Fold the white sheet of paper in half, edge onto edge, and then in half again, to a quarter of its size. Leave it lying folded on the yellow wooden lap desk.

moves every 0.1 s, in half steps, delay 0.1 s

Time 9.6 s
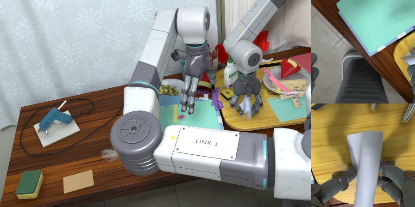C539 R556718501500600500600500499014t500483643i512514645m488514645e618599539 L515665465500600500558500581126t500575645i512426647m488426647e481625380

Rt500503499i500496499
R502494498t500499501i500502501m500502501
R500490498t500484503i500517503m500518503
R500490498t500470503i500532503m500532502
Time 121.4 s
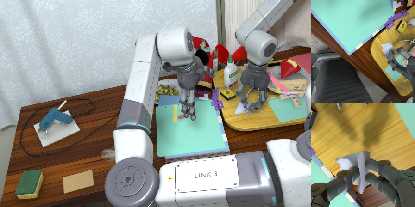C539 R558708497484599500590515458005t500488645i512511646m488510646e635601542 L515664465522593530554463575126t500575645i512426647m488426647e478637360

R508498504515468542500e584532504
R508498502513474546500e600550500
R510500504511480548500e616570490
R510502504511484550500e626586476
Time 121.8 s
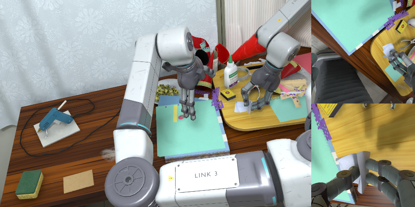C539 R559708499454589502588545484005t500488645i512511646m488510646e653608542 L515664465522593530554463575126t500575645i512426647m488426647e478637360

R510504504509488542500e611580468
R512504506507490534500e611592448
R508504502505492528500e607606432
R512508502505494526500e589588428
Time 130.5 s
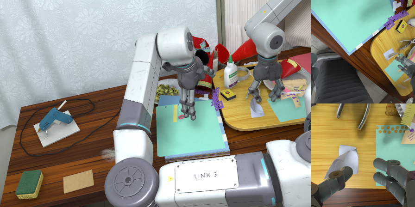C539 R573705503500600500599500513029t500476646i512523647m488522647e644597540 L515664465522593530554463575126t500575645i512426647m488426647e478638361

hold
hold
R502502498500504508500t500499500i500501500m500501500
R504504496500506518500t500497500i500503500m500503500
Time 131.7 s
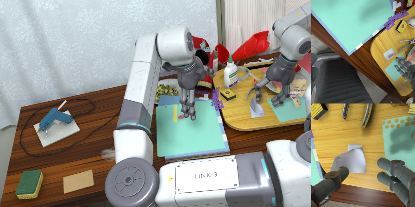C539 R574707501463593501593537500042t500470646i512529647m488529647e677622536 L515664465522593530554463575126t500575645i512426647m488426647e478638361

R506506494498508522500t500498500e586620416
R506510496500508524500t500497500i500503500m500503500
R500510496503508528500
R498512498503506528500
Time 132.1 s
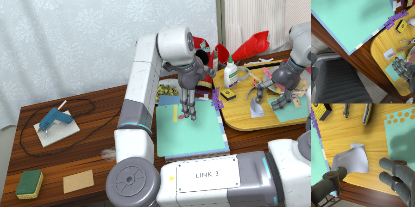C539 R574709500448585503585552496047t500467646i512532647m488532647e696648518 L515664465522593530554463575126t500575645i512426647m488426647e478637360

R496510498500504524500
R496506498500502516500
hold
hold
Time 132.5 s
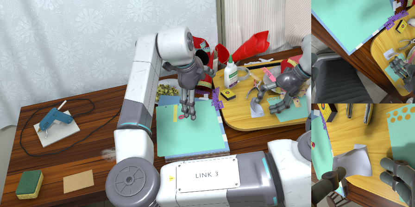C539 R572711500434575505575566493049t500466646i512533647m488533647e704654506 L515664465522593530554463575126t500575645i512426647m488426647e478637361

hold
R498498498500500490500
R494498498500498480500
R490498498500498480500
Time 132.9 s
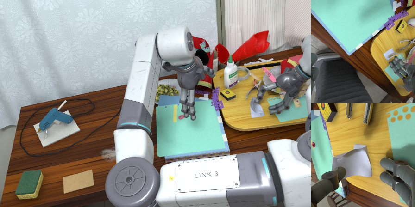C539 R572712500436576505576565493049t500466646i512533647m488533647e703654507 L515664465522593530554463575126t500575645i512426647m488426647e478637361

R490498498500500482500
R492500498498502482500
R492500500498500482500
R490500502500500480500
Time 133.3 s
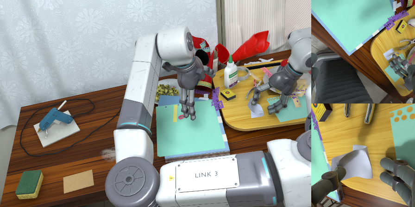C539 R570712500447585504585553493049t500466646i512533647m488533647e692653520 L515664465522593530554463575126t500575645i512426647m488426647e478637361

R490500500500500478500
R490500498498500476500
R490502498498500476500
R488502498497500474500
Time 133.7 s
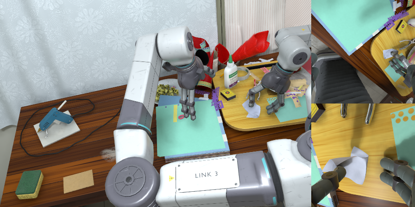C539 R568714500462592503592538492050t500466646i512533647m488533647e681662524 L515664465522593530554463576126t500575645i512426647m488426647e478637361

R488502498497500474500
R490502498497500474500
R492504498499500474500
R494502498500500476500
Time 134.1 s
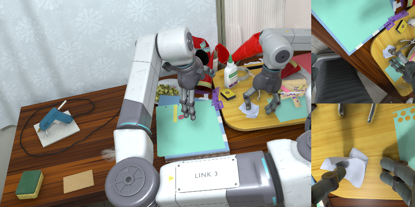C539 R566715500481598501598519492050t500466646i512533647m488533647e667674524 L515664465522593530554463576126t500575645i512426647m488426647e478637360

R494502498498500478500e442514509
R496502498498500482500
R498502500500500486500e466498511
hold
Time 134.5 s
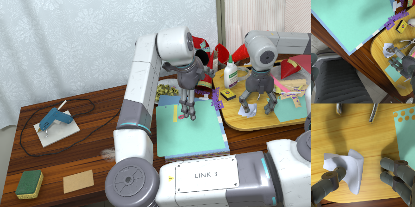C539 R565716500497600500600503492050t500466646i512533647m488533647e656678525 L515664465522593530554463575126t500575645i512426647m488426647e478637360

hold
hold
hold
hold
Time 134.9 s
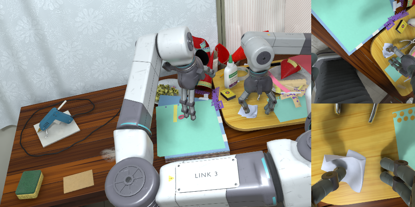C539 R565716501500600500600500492050t500466646i512533647m488533647e654677526 L515664465522593530554463575126t500575645i512426647m488426647e478637360

L506516516490500496500
L515536534478500492500
L521550548470500491500
L525556554466498489500
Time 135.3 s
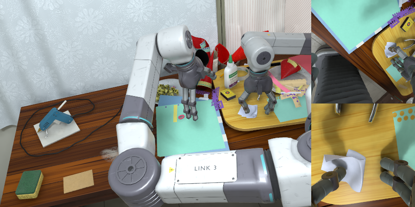C539 R565716500500600500600500492050t500466646i512533647m488533647e654677526 L517670469526595520553469579126t500575645i512426647m488426647e479638367

L525558556466498489500
L525560554466500489500
L527564549466500489500
L531568545466498489500
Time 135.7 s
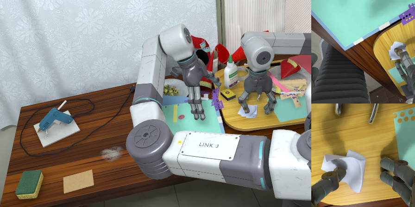C539 R565717501500600500600500492050t500466646i512533647m488533647e654677526 L523683481534594494550487585126t500575645i512426647m488426647e486640390

L535570537468498491500
L539572527470498491500
L542574513474498493500
L544572503478500492500
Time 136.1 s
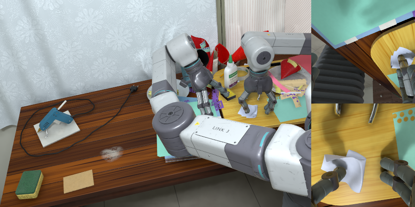C539 R565717501500600500600500492050t500466646i512533647m488533647e654677526 L531699488542586472549504587126t500575645i512426647m488426647e499645409

L538558497484500494500
L528538495490500496500
L516518496494500498500
hold
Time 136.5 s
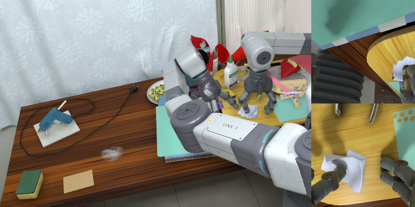C539 R565717501500600500600500492050t500466646i512533647m488533647e654677526 L538711488545581462550513586126t500575645i512426647m488426647e509652416

L500498496
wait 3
L500496498
hold
L500496496
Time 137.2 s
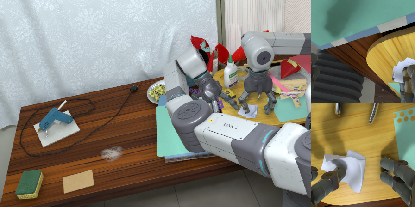C539 R565717501500600500600500492050t500466646i512533647m488533647e654677526 L538711488545581462549513586126t500575645i512426647m488426647e510652417

L500496496
hold
hold
L506504496
L510514494
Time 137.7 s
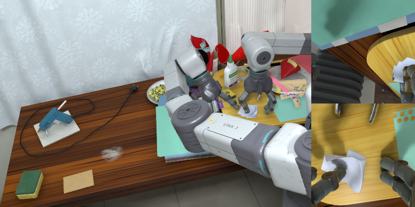C539 R565717501500600500600500492050t500466646i512533647m488533647e654677526 L538711488545581462549513586126t500575645i512426647m488426647e510652417

L510516492
L506510494
L504508496
L502506498
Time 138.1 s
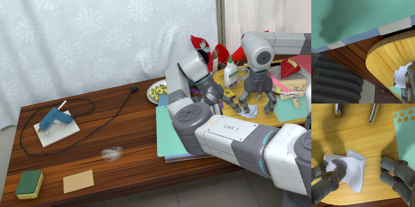C539 R565717501500600500600500492050t500466646i512533647m488533647e654677526 L540715487545581462549513586126t500575645i512426647m488426647e510654416

hold
L500498496500498502500
hold
hold
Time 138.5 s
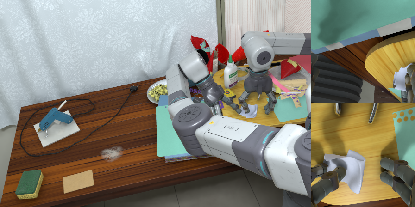C539 R565717501500600500600500492050t500466646i512533647m488533647e654677526 L540715487545581462549513586126t500575645i512426647m488426647e510654416

R498498496500506500500t500501500i500499500e494498504 L500498498500500500500
R496498494500510500500t500504499i500497499m500497499e492494506
R496498494500512500500t500502500i500497500m500498500e490494506
R494496494500514500500t500505500i500495500m500495500 L502498496
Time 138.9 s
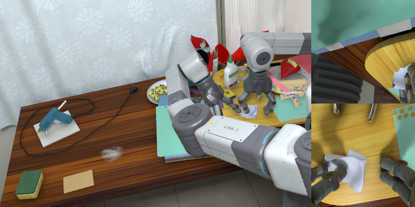C539 R564717500500600500599500487046t500468645i512531646m488531646e653677527 L540715488545581463549512586126t500575645i512426647m488426647e510654416

R494498494500514500500t500504500i500495500e488496506
R494496496500514500500t500505500i500495500m500495500
R496496496500514500500t500505500i500495500m500495500
R496498496500512500500t500501500i500499500m500499500
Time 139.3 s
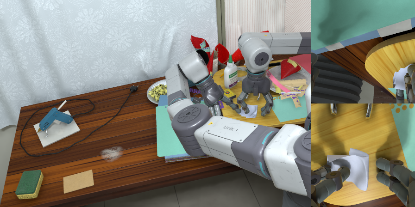C539 R563717500500600500597500476036t500473645i512526646m488527646e651676528 L540715487545581463549512586126t500576645i512426647m488426647e510654416

R498498496500508500500t500503499i500497499m500498499
Rt500501500i500499500m500498500
R500496498t500502500i500498500m500498500 Lt500499500
Rt500501501m500499501
Rt500501500m500499500 Lt500499501
